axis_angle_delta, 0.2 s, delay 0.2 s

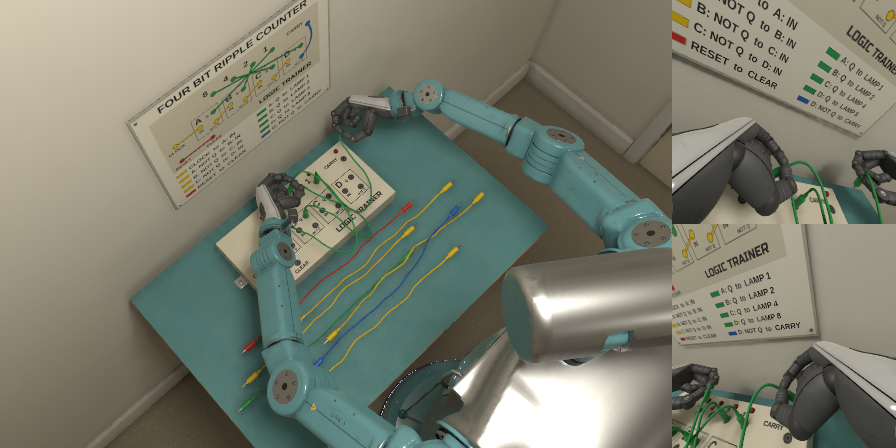R 671 -154 126, 0 82 -58, 100 0 0, 0, tips 18 38 106, 20 53 107, 6 44 63. L 664 -15 116, 12 -92 -37, -98 -18 13, 0, tips 17 -39 106, 19 -53 108, 7 -45 63. Base. Camera 151 345 1387, 27 -26 -93, -69 -73 0

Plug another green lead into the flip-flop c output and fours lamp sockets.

right thumb: 0.1 0.5 -0.3; index: 0.0 -0.4 -0.3; middle: 0.0 0.0 0.0
left position: 0.1 -0.2 -2.5; rotation: -0.99 0.15 -0.02 1.6; thumb: 0.0 -0.6 -0.3; index: 0.1 0.6 -0.4; middle: 0.0 0.0 0.0
base: 0.0 0.0 0.0
